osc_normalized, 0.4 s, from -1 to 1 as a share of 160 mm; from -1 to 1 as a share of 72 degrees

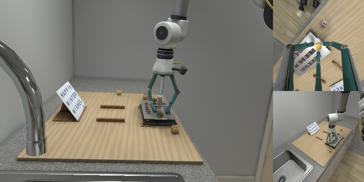R 186 -526 67, 0 0 -100, 94 -34 0, 37, tips 0 -25 200, 22 12 200, -22 12 200. Base. Camera 795 82 360, -61 -76 -25, -79 61 5

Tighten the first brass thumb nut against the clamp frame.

[-0.045, -0.061, 0.094, 0.000, 0.000, 0.178, 0.58, 0.000, 0.000, 0.000, 0.000, 0.000, 0.000, 0.000, 0.000, 0.000, 0.000, 0.000, 0.000]
